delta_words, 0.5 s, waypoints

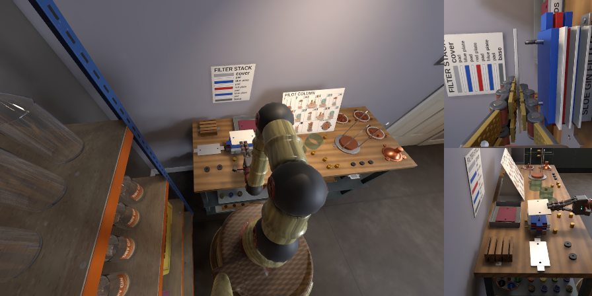R 130 798 557, -11 8 99, 1 100 -8, 3. Base. Camera 927, 0 83 56, 100 0 0

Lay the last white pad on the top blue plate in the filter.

R down 8 tipaway 0 close 3 B500500500
